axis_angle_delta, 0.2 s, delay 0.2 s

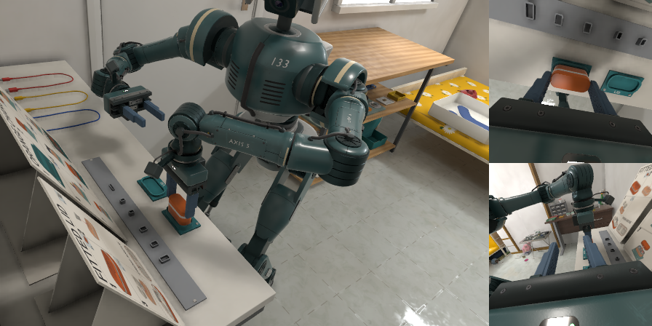R 389 -111 941, 14 99 0, 99 -14 -1, 45. L 468 70 839, 0 1 -100, -26 -96 -1, 67. Base. Camera 959 471 1429, -72 -38 -58, -57 80 17

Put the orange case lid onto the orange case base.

right position: 0.0 0.0 0.0
left position: 0.0 0.0 -0.4; rotation: 0.04 0.20 -0.98 0.3; gripper: 7.9
